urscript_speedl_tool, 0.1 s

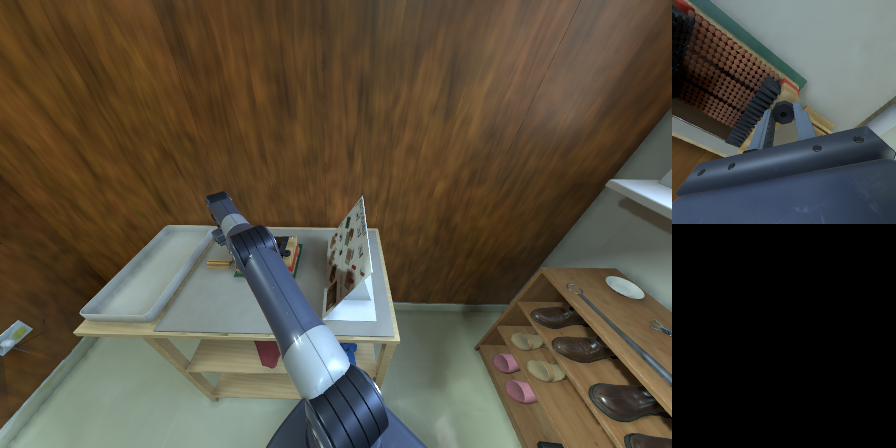R -398 635 651, 0 100 1, -62 1 -78, 29. Base. Camera 1566, 0 61 79, 100 0 0

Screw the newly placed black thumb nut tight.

speedl(in_tool([0.005, 0.002, 0.001, -0.02, 0.02, 2.07]), a=5)
rq_move(255)
set_base([0.000, 0.000, 0.00])
